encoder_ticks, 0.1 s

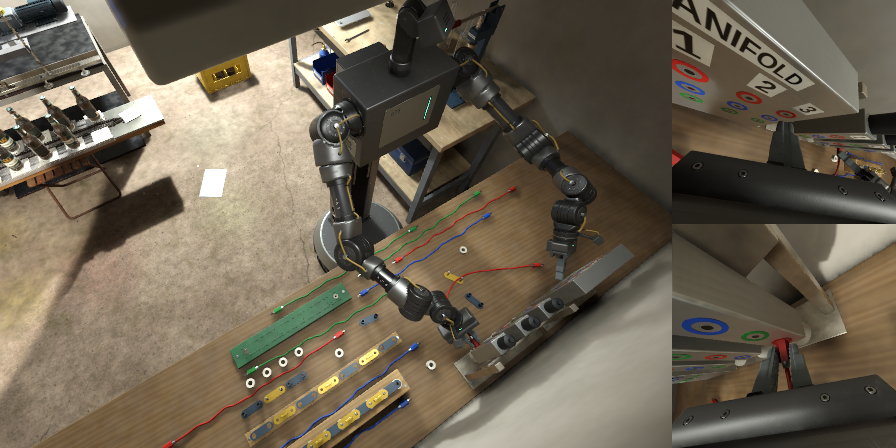R joints 52 18 -37 58 -43 -29 90, 778 -166 967, 64 38 -67, -1 -87 -50, 16. L joints 59 22 -39 67 -55 -31 104, 776 171 1057, 64 -39 -67, 0 -86 50, 0. Torso joints 850. Base. Camera 716 -665 2145, -39 27 -88, 54 84 1
2637,2257,1624,2713,1561,1716,3067,16,2725,2301,1604,2806,1425,1690,3233,0,850,0,0,2048

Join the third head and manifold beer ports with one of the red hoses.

2631,2261,1626,2727,1555,1715,3070,31,2723,2303,1605,2811,1422,1689,3236,25,850,0,0,2048
